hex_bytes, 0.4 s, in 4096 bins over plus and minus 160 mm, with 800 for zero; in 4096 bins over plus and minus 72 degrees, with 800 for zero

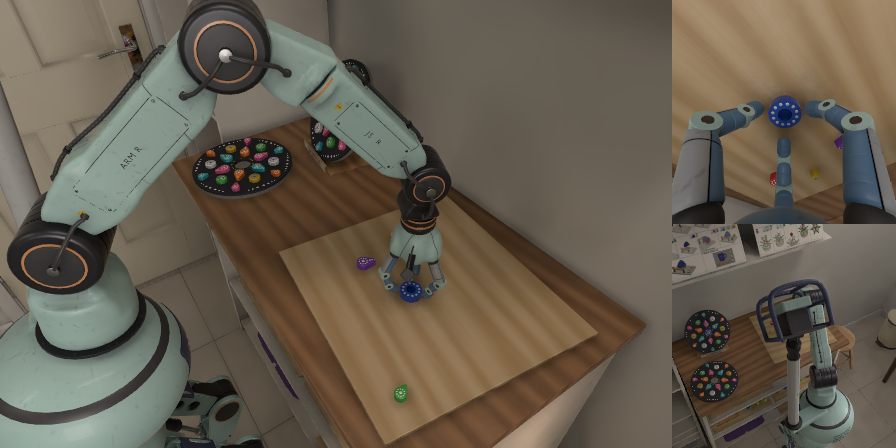R 114 674 592, 0 100 0, -69 0 73, 53, tips 0 -35 146, 30 18 147, -30 17 146. Base. Camera 721, -3 66 75, 100 5 0

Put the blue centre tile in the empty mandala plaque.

80A808836800800800A00800800800800800800800800800800800800
